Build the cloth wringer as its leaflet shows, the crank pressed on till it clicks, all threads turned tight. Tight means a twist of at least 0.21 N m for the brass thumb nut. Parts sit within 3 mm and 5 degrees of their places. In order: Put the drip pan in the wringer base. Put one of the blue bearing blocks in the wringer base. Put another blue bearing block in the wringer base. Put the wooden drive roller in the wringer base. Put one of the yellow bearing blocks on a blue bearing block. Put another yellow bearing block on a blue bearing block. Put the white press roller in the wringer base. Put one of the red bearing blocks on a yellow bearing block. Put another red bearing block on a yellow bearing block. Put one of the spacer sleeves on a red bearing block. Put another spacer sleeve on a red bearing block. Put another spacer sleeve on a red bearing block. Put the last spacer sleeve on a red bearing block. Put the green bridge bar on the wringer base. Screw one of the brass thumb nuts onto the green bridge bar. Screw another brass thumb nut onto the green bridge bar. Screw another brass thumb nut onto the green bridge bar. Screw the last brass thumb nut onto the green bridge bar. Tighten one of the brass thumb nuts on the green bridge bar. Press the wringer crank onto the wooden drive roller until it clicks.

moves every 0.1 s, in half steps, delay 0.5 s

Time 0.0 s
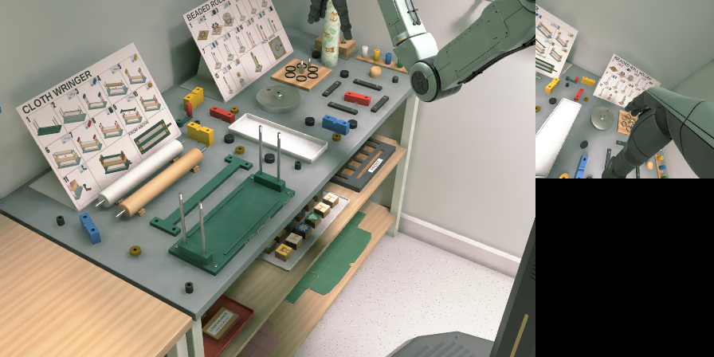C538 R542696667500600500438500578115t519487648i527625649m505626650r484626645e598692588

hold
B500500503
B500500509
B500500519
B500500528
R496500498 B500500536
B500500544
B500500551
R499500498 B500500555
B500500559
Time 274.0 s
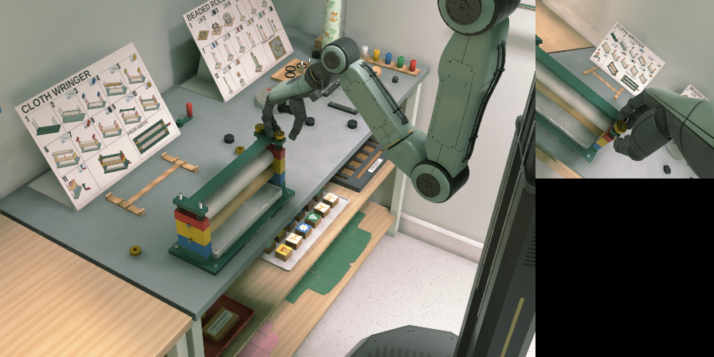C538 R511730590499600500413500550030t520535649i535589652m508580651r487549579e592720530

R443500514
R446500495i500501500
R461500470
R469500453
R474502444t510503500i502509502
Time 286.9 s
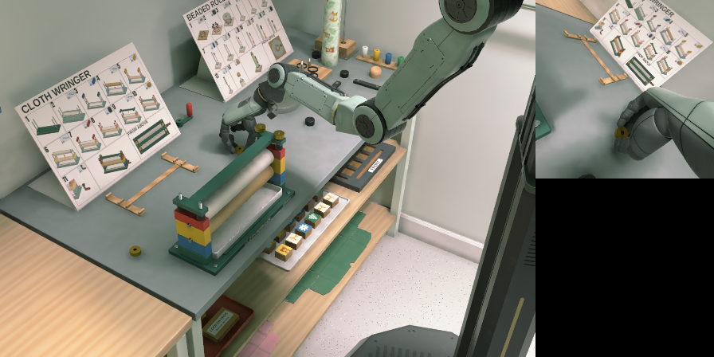C538 R479774634501600500402501520019t519536649i531575650m508573650r487549571e563707567

R479436426500508500500r499501499
R477446417500510500500
R476454413499510498500
R474460410499510498500
R474464410497508500500
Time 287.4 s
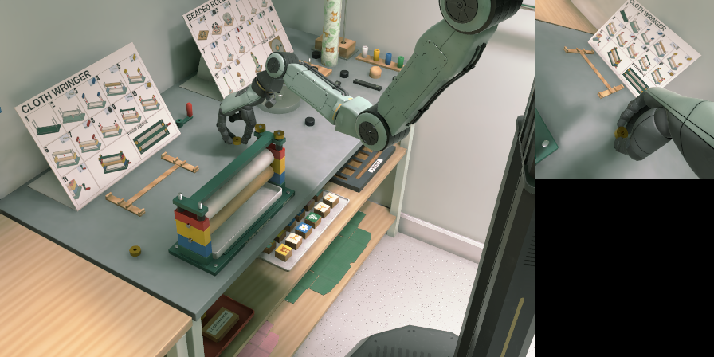C538 R478763630500600500402500522019t519536649i531575650m508573650r487551568e565709563

R474466407498508501500
R474468407500510500500
R474468407499510498500
R472466408499510498500
R472466408500510500500
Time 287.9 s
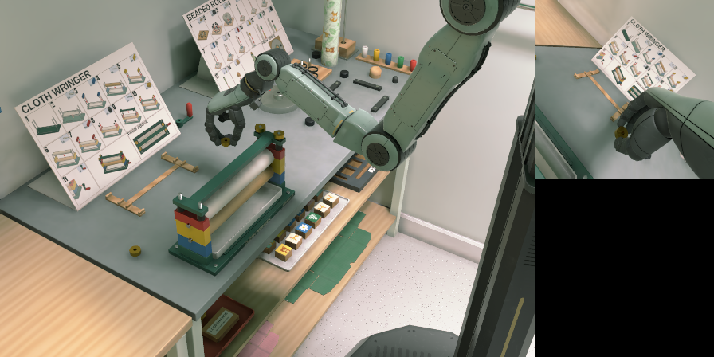C538 R471747604500600500405500532019t519536649i531575650m508573650r486552567e567714550

R472466408498508501500
R475468408497508500500
R475466408499510498500
R474466407500510500500
R471468407500510500500
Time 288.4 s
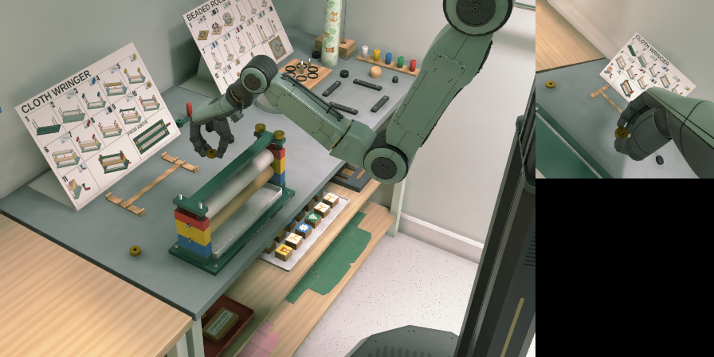C538 R463737578500600500409500541019t519536649i531575650m508573650r486552567e566715541

R472470408499510498500
R474472407497508500500
R477478417498508501500
R483490436500506500500
R488498461499504498500
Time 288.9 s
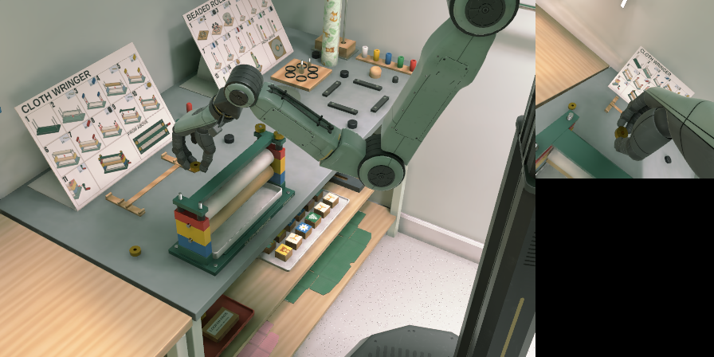C538 R456728552499600500413499550019t519536649i531575650m508573650r486552567e560714534

R494500484
hold
hold
hold
hold
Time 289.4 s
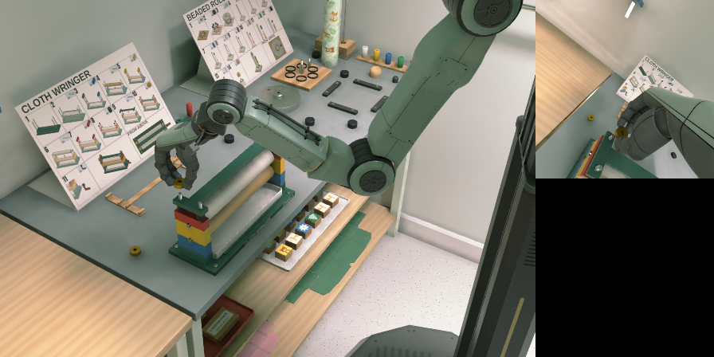C538 R450723530500600500417500556019t519536649i531575650m508573650r486552567e551710525

hold
R501502502497500503500
R504504502495500504500
R504506502497500503500
R503506500
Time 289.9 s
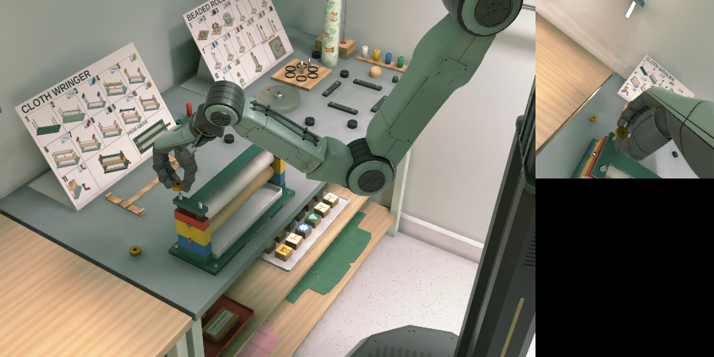C538 R450723529500600499418500557019t519536649i531575650m508573650r486552567e550710524

R500508500
R500510500
R500510500
R500508500
R500510500
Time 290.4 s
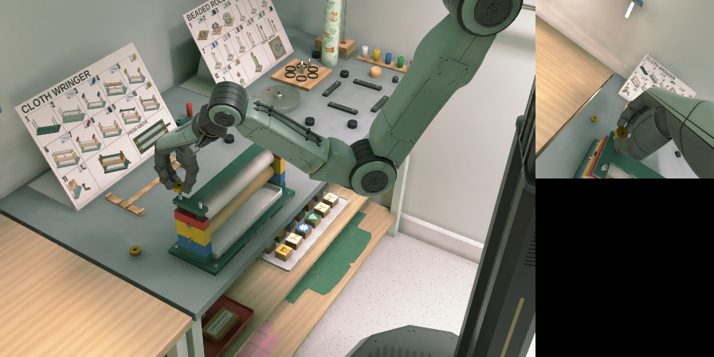C538 R450724530498600497418500557019t519536649i531575650m508573650r486552567e552711525

R500510500
R500510500
R500508500
hold
R500500500
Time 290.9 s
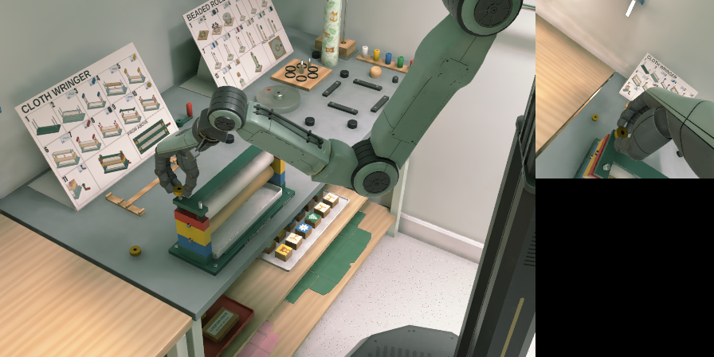C538 R450727529498600497418500557019t519536649i531575650m508573650r486552567e553711525

hold
hold
R500502500t500505499i500497499m500498499
R497502503t501500500i500499500m500499500
R485502507503494497500t500499500i500501500m500501500
R474504509506488498500
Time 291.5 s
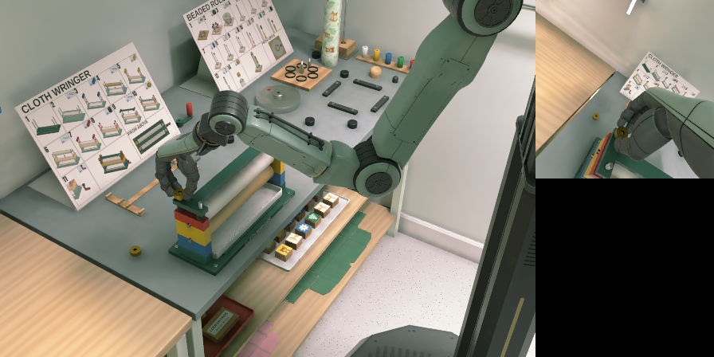C538 R450729529498600497418500557019t519536649i531575650m508573650r486552567e554712525

R470504489504490499500t500503499i500502500m500502500
R475504467t501507499i500502500m500502500
R498504457t503510499
R527500464t502507499
R543498498500500500500t501502500m500503500r500498505
R544498536r501497507
R543502563m499495498r501499506
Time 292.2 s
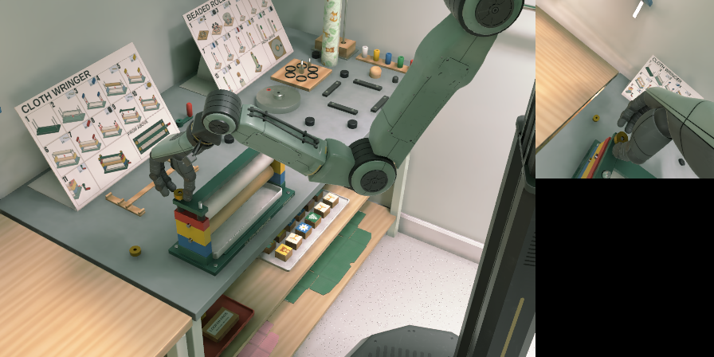C538 R447729529500600499414500551030t517525650i531576650m508574650r486552567e551710525

R536504564m498488497r500500503
R503504547m499493498
R464500520i498491498m500498500
R453500490i500498500m500501501r500499502
R460502468r500499503
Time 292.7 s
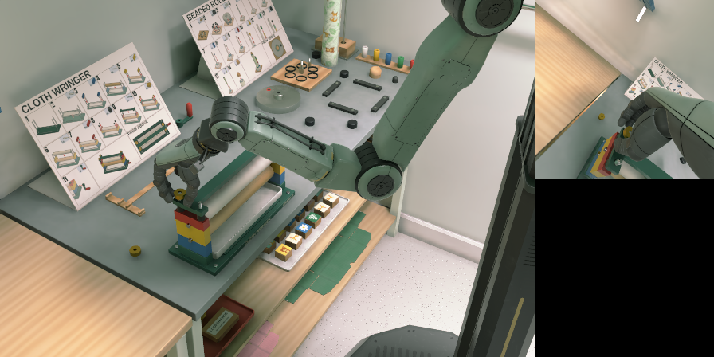C538 R451729526499600500414499551029t520535649i531577650m509588652r486549571e556712524

R470500455i500501500m500501500r500499503
R477498448t509506500i500501500
R497500447t513512499
R522502461t508511498
R540502501t501502500r500500501
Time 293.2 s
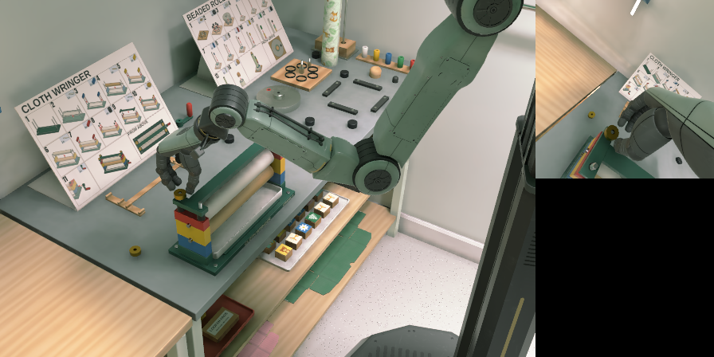C538 R449729534500600500414500551023t517534649i530576650m508577650r486549575e554711527

R545498541t498499500r500500502
R544500565
R536502564t498498500m499488497
R502504546t499499500i498492498m500493497
R463502518i498491498m500499499
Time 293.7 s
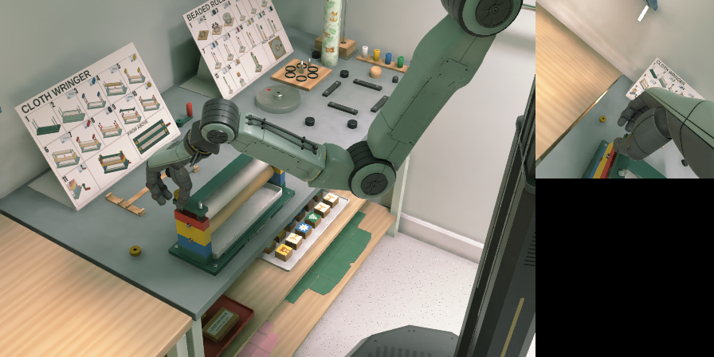C538 R447730522500600500414500551022t522536648i531578650m508578650r486548578e552711522

R453500490i499498499m500501500
R461500470i500500501m500502501
R471500456
R477500448t509506500
R497500447t512512499
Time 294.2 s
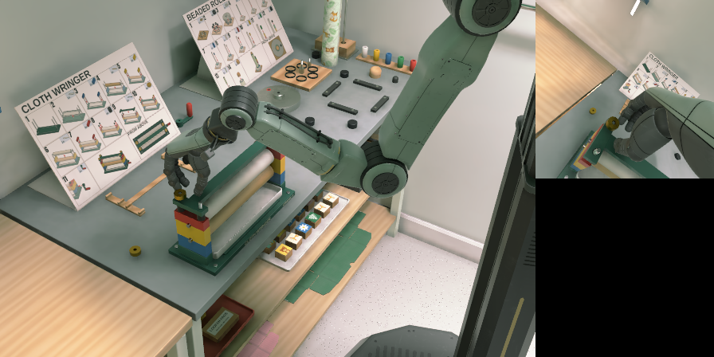C538 R454729535500600499414500551024t520535648i531579650m508576649r486548580e558713527

R523502462t508511499i500500499
R540500501t501502500
R545498541t498499500
R543500563
R536502564m498488497
